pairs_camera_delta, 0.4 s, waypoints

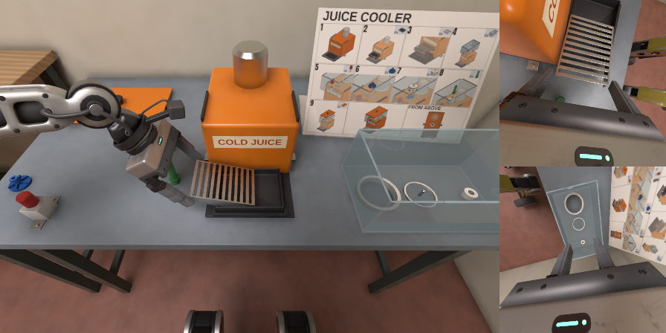R 340 -134 235, 0 50 87, -2 -87 50, 40. L -121 22 471, 50 54 67, 0 78 -63, 105. Base. Head 0 51. Camera 446, 0 -63 -78

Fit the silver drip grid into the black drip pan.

R: position x=+0 y=+0 z=+0 | L: position x=-36 y=-3 z=-8 rotation rx=+12.3 ry=-10.0 rz=+0.7 | base forward=+0 left=+0 turn_left=+0.0
